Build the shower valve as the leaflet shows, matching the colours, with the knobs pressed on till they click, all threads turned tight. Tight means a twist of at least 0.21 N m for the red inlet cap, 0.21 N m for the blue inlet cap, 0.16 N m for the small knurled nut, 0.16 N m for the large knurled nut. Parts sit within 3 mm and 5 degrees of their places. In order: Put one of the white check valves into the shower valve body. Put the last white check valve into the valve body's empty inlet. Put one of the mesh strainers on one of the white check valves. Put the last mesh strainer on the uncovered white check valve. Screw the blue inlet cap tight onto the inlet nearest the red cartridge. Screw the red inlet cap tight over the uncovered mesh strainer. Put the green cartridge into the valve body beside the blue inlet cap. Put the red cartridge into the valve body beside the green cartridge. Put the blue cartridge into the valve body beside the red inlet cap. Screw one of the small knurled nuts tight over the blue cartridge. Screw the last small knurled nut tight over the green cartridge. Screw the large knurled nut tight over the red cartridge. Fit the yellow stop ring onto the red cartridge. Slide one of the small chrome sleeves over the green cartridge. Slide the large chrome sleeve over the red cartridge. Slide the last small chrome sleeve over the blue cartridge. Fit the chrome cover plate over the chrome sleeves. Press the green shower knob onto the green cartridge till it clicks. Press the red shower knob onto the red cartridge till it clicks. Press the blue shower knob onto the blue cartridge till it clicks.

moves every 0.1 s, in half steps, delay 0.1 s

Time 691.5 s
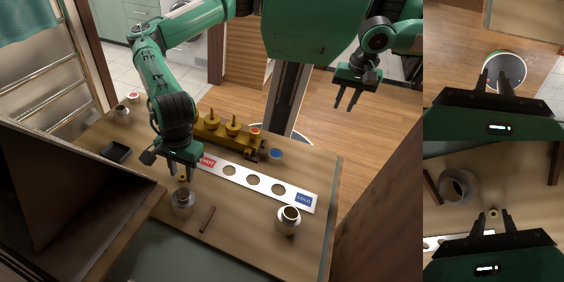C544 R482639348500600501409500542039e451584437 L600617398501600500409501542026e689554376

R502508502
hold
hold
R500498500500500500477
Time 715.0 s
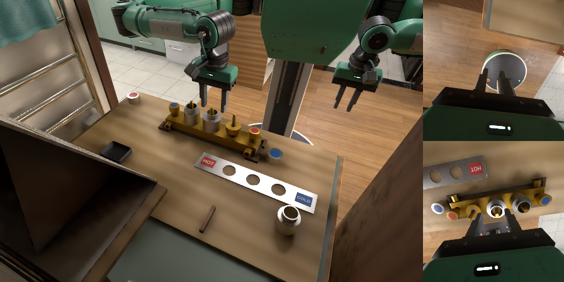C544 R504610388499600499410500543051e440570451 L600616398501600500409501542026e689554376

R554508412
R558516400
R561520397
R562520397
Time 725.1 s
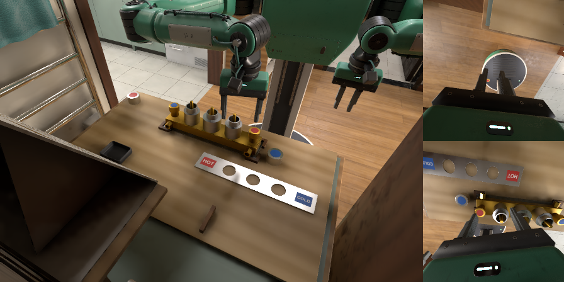C544 R522610371500600500400500500075e452568433 L600617398501600500409501542026e689554376

R530564418500422500500e554526448
R524578429498420500500e548526458
R521580439498420500500
R516570452498420502500
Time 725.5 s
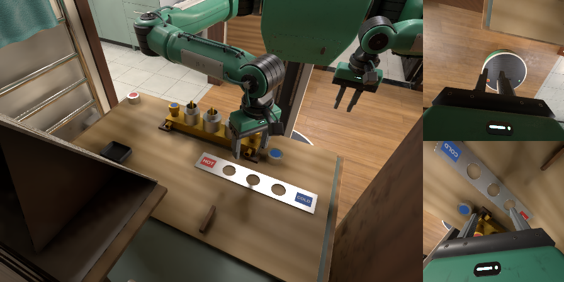C544 R528626354500600501418501442075e464574422 L600617398501600500409501542026e689554376

R512556464498424502500
R508538477498438500500
R504522487498458500500
R501510494498480500500
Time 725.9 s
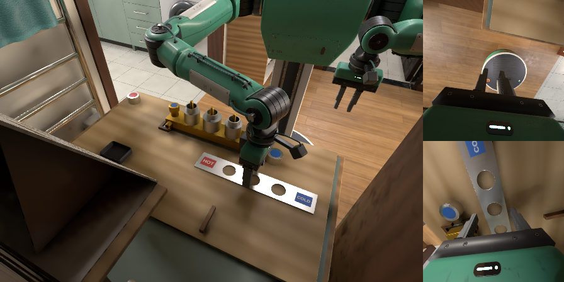C544 R530635348500600501454501411075e469578419 L600617398501600500409501542026e689554376

R500502500498494500500
hold
hold
hold
R500508502
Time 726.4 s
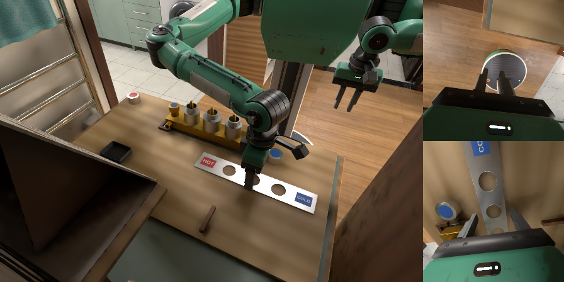C544 R530636348500600501456501410075e469578419 L600617398501600500409501542026e689554376

R499518504
R499518504
R500512502
R500506502498498500500
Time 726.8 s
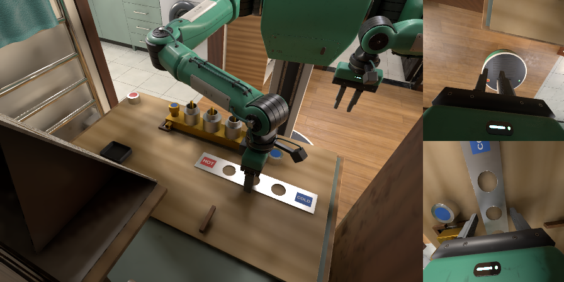C544 R530639348500600501456501410075e469580419 L600617398501600500409501542026e689554376

R500502502e503494496
R500498502500500500500e505494495
R500496502500500500475
R500500502
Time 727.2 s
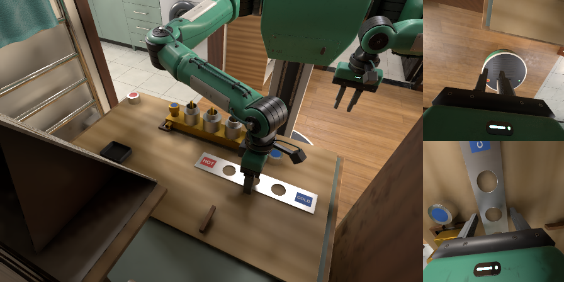C544 R530640348500600500457500410075e469579419 L600617398501600500409501542026e689554376

hold
hold
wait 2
R500488502
R500472502
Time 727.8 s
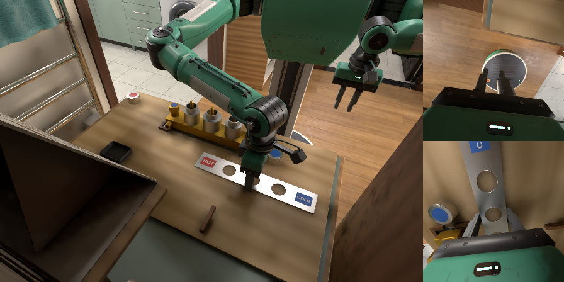C544 R530640348500600500457500410059e469579419 L600617398501600500409501542026e689554376

R500452502
R502434502
R502420502
R500412502
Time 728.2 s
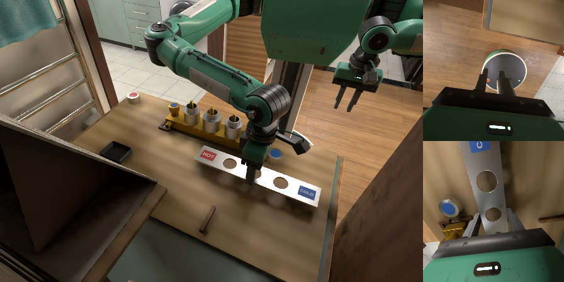C544 R530628348500600500457500410059e468573419 L600617398501600500409501542026e689554376

R497414504e503454494
R497426508500506500500
R491440519500530500500
R482458533500558500500
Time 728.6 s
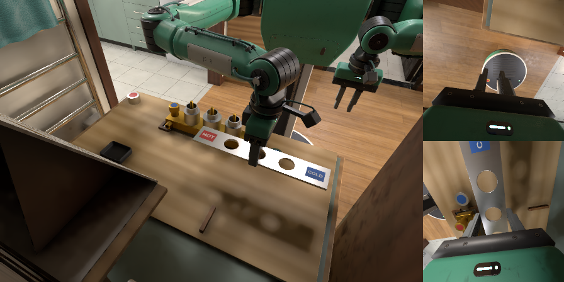C544 R530611349500600500452500412059e467565420 L600617398501600500409501542026e689554376

R469478549502586498500
R460490564502606498500e448502544
R454496575500612498500e442500553
R451500583500612498500e438502562
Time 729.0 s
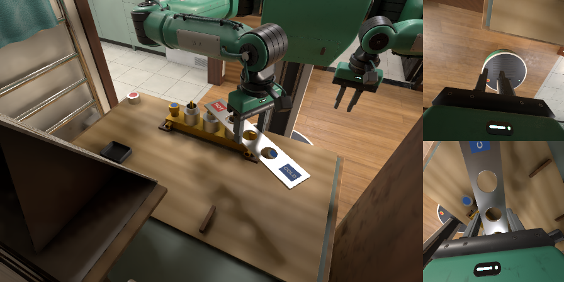C544 R522607360500600500407500464060e455564429 L600616398501600500409501542026e689554376

R449502584502614498500e442504565
R449500583502614498500e446504568
R451500581502614498500e449504570
R456502576502614498500e456504567
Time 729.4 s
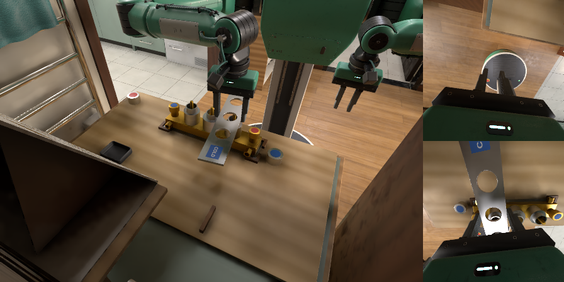C544 R511607378500600499413501549060e442565446 L600616398501600500409501542026e690554376

R462508565500614500500e465502559
R469514551500614500500e471506550
R480522535502614500500e482508533
R488528520502610500500e491506517
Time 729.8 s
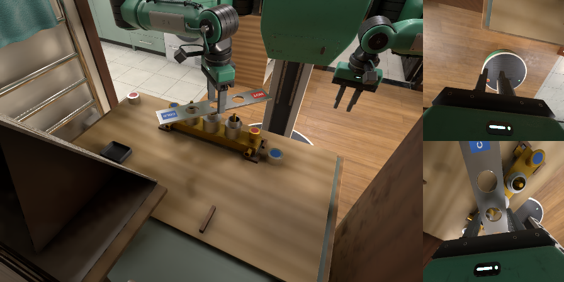C544 R503610391499600499484501599060e436566457 L600616398501600500409501542026e690554376

R496522510500586500500
R501512504500558500500
R502508502500530500500
hold
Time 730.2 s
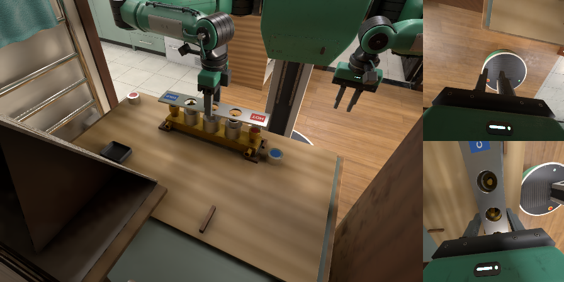C544 R502614393498600500540501592060e436567458 L600617398501600500409501542026e689554376

hold
R500498502500500500500
R500498502
hold
hold
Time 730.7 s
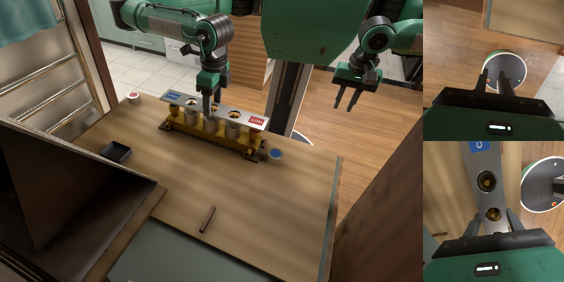C544 R502614393499600500542501591059e436567458 L600617398501600500409501542026e689554376

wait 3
R502502500498502500500
R502508498498502498500
R502510500
R500506502
R502504502
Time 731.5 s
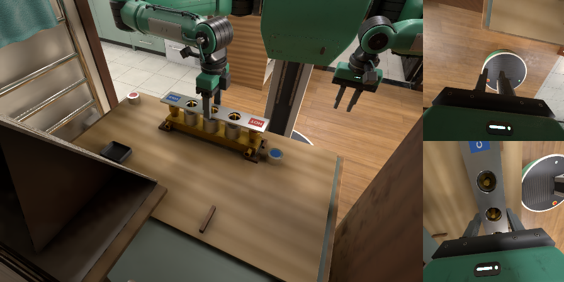C544 R502617392500600499542501591059e435568459 L600617398501600500409501542026e689554376

R502504502
hold
hold
hold
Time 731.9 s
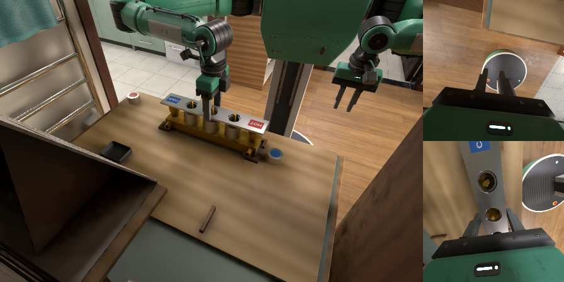C544 R502618392500600499542501591059e435568459 L600617398501600500409501542026e689554376

R502506500
R502514500
R500514502
R500508502500500500511
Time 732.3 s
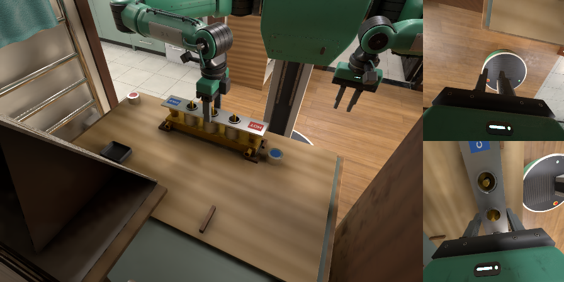C544 R502620392500600499542501591059e435570459 L600617398501600500409501542026e689554376

R502504502
hold
hold
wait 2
R502480502
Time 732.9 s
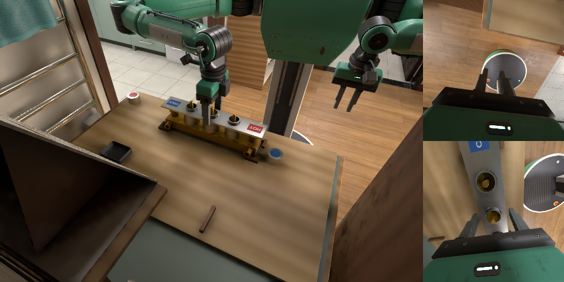C544 R502621392500600499542501591070e435570459 L600617398501600500409501542026e689554376

R498462502498498500500
R488450498500488502500
R473446491502478502490
R447460481500466502500
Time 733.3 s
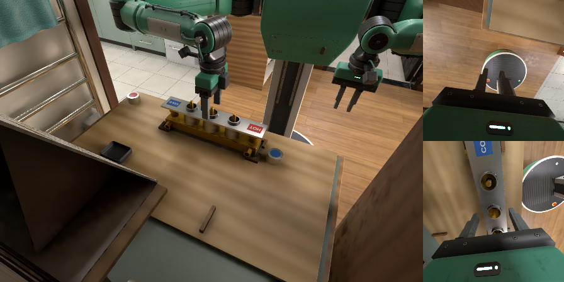C544 R500613392499600499536501593070e435566459 L600616398501600500409501542026e689554376

R421482474500458502500
R404500469501456504500e487498526
R394510465499456504500e490498525
R391518463499456504500e492504521
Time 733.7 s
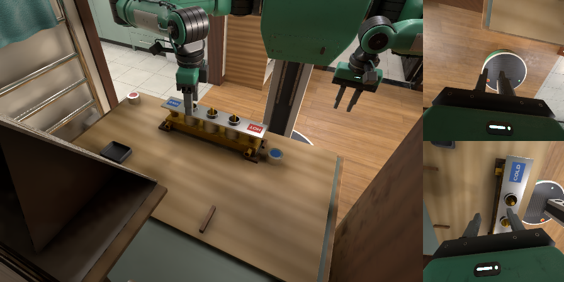C544 R482610385498600500506501600060e432565466 L600616398501600500409501542026e689554376

R391526463499456504500e496508511
R393530463499456504500
R393532463497456506500
R395532463497456506500
